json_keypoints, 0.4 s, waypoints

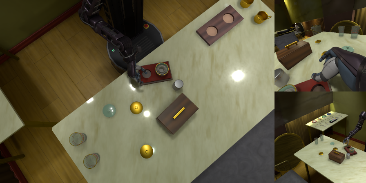R 396 -241 103, 66 40 -63, 49 -87 -3, 27, tips 13 12 105, 13 66 105, 5 36 63, -8 34 55, -18 33 50. Base. Camera 581 -416 1043, -15 11 -98, 62 78 -1
{"arm": {"points": [316.4, -288.3, 179.5, 384.3, -220.1, 104.2, 407.4, -261.1, 102.6], "thumb": [12.8, 11.6, 104.6], "index": [12.6, 66.3, 105.4], "middle": [5.4, 36.4, 62.6], "ring": [-8.4, 34.3, 55.4], "little": [-18.1, 33.1, 50.0]}, "base": [0.0, 0.0, 0.000]}

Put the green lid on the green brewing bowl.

{"arm": {"points": [293.9, -367.8, 173.4, 375.7, -316.2, 99.1, 389.5, -357.2, 98.4], "thumb": [12.7, 15.8, 104.0], "index": [12.6, 60.4, 105.0], "middle": [5.4, 36.4, 62.7], "little": [-18.0, 33.1, 50.1]}, "base": [0.1, 0.0, 0.000]}
